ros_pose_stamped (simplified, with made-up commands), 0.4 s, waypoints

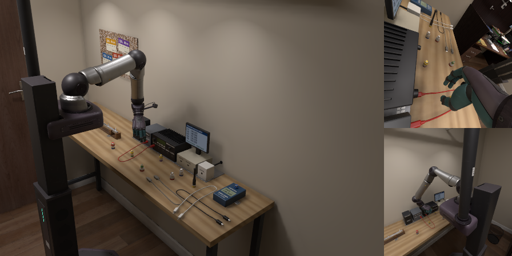R 486 108 107, 7 3 -100, -53 -85 -6, 27, tips 15 26 124, 24 67 125, 6 68 126, -10 40 66, -21 39 59. Base. Camera -537 -1418 969, 62 67 -40, 74 -67 4
pose: {position: {x: 0.4856, y: 0.1082, z: 0.1071}, orientation: {x: -0.960, y: 0.277, z: -0.029, w: 0.023}}
gripper: {position: 0.0266}
thumb: {thumb_x: 0.0151, thumb_y: 0.0260, thumb_z: 0.1242}
index: {index_x: 0.0241, index_y: 0.0672, index_z: 0.1250}
middle: {middle_x: 0.0061, middle_y: 0.0679, middle_z: 0.1256}
ring: {ring_x: -0.0100, ring_y: 0.0400, ring_z: 0.0659}
little: {little_x: -0.0211, little_y: 0.0392, little_z: 0.0592}
base: {forward: 0.0000, left: 0.0000, turn_left: 0.000}

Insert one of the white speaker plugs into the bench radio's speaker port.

pose: {position: {x: 0.4427, y: -0.0145, z: 0.1271}, orientation: {x: -0.843, y: 0.537, z: -0.031, w: -0.016}}
gripper: {position: 0.0265}
ring: {ring_x: -0.0100, ring_y: 0.0399, ring_z: 0.0659}
little: {little_x: -0.0208, little_y: 0.0392, little_z: 0.0593}
base: {forward: -0.0002, left: -0.0006, turn_left: 0.000}
